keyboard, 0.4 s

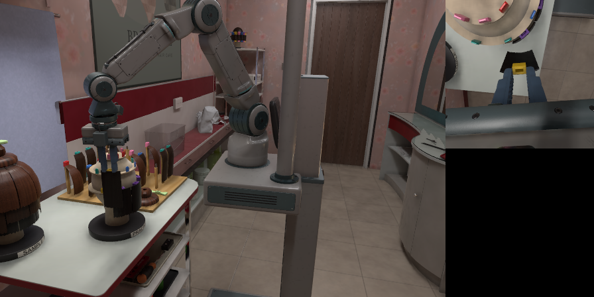R -311 305 872, 1 100 7, 100 0 -6, 18. Base. Camera 1355, 0 27 96, 100 -2 0

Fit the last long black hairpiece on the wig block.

> a34 f41 s7 e4 x6
